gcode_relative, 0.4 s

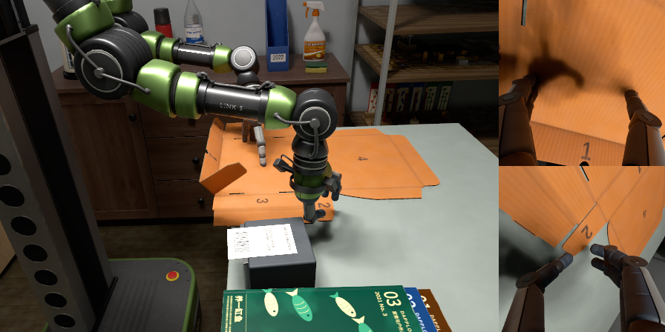R 621 -237 46, 33 46 -82, 49 66 57, 26, tips 0 -22 145, 12 21 146, -12 21 146. L 476 70 16, 0 1 -100, 27 -96 -1, 126, tips 0 75 146, 12 -75 146, -12 -74 146. Base. Camera 488 -889 526, -3 86 -51, 100 1 -4

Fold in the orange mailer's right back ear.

T1 G91 G1 X2.0 Y-2.0 Z0.3 A-0.3 B0.1 C-0.4 S25.7
T2 G91 G1 X-0.3 Y-0.1 Z0.2 A0.0 B0.0 C0.0 S116.9
T2 M100 (index) 0.0 1.0 0.3
